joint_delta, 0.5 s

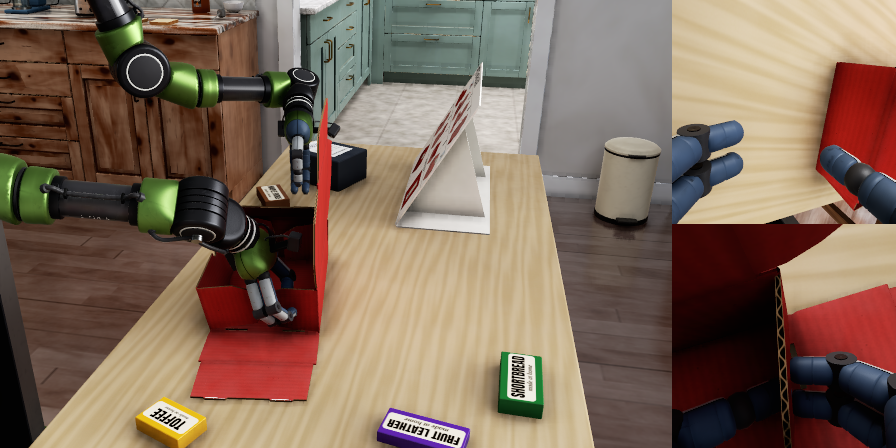R joints -10 -6 89 41 -52 82, 519 -106 24, 45 -5 -89, -16 -99 -3, 0, tips 0 -4 126, 12 10 130, -12 10 130. L joints 32 12 71 68 -112 74, 483 277 95, 7 -54 -84, 7 -84 54, 50, tips 0 32 140, 12 -35 143, -12 -34 142. Torso joints 719. Base. Camera 669 -1037 600, -8 91 -41, 100 9 0

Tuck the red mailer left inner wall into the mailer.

R501502486510501489501t500512492i500485492m500485492 L499501500499501501513t500508499i500495498m500494498 B500500500
